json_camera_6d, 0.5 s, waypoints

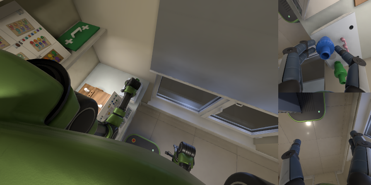R 250 474 792, 5 38 92, 42 -85 33, 126, tips 0 -75 146, 12 74 147, -12 74 147. L -73 0 957, 1 48 88, -57 -72 40, 50, tips 0 35 145, 12 -32 146, -12 -32 146. Base. Head 25 62. Camera 991, 0 -47 -88
{"right": {"position": [0.250, 0.474, 0.792], "rotation": [-0.908, -0.369, 0.197, 0.416, -0.848, 0.329], "gripper": 0.126, "thumb": [0.000, -0.075, 0.146], "index": [0.012, 0.074, 0.147], "middle": [-0.012, 0.074, 0.147]}, "left": {"position": [-0.073, 0.000, 0.957], "rotation": [-0.821, 0.508, -0.262, -0.571, -0.718, 0.398], "gripper": 0.050, "thumb": [0.000, 0.035, 0.145], "index": [0.012, -0.032, 0.146], "middle": [-0.012, -0.032, 0.146]}, "base": [0.000, 0.000, 0.000], "head": [0.436, 1.082]}

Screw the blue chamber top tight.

{"right": {"position": [0.250, 0.474, 0.792], "rotation": [-0.908, -0.369, 0.196, 0.416, -0.848, 0.329], "gripper": 0.126, "thumb": [0.000, -0.075, 0.146], "index": [0.012, 0.074, 0.147], "middle": [-0.012, 0.074, 0.147]}, "left": {"position": [-0.073, -0.003, 0.957], "rotation": [0.036, 0.885, -0.465, -0.999, 0.033, -0.015], "gripper": 0.042, "thumb": [0.000, 0.030, 0.145], "index": [0.012, -0.028, 0.146], "middle": [-0.012, -0.029, 0.146]}, "base": [0.000, 0.000, 0.000], "head": [0.437, 1.082]}
